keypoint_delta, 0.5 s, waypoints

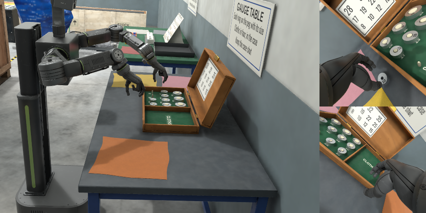R -82 561 1471, 0 100 0, 100 0 5, 41, tips 12 13 105, 20 66 106, 6 66 106, -8 34 55, -18 33 50. L 42 641 1929, 0 100 0, -100 0 10, 39, tips 13 -14 105, 20 -65 105, 5 -65 105, -8 -34 55, -18 -33 50. Base. Camera 703, 3 39 92, 100 -7 0

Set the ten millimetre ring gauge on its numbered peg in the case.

R500500500500500500500500500t500500500i500500500m500500500r500500500l500500500 L501550498494499500503499500t500503500i500498500m500498500r500500500l500500500 B500500500
